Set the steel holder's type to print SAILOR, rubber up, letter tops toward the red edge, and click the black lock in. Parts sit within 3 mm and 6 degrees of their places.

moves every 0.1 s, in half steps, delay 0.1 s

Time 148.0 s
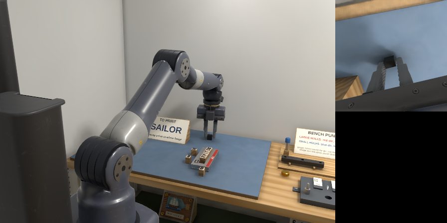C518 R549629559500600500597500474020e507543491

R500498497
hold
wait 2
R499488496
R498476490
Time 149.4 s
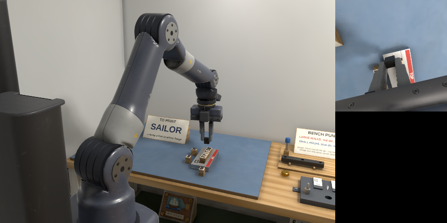C518 R540619519506600499594494467019e495514464

R473498385497508495500
R476500400498506497500
R484500433
R492500464499502498500
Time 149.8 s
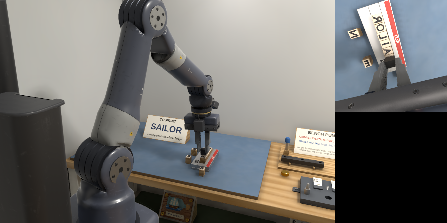C518 R535619498508600497593491464019e488507451

R497500485
hold
R500498500
hold
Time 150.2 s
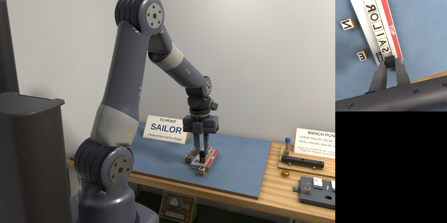C518 R534619496509600497592491463019e488506450

hold
hold
R500512500
R498522501500500503500
R500522503
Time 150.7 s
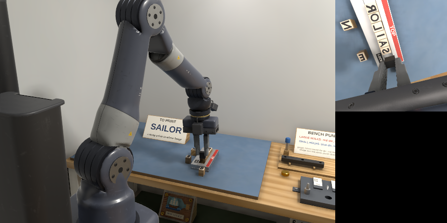C518 R534622497508600496593491463019e489507452

R502514506
R501510504
R501508502
R497506500
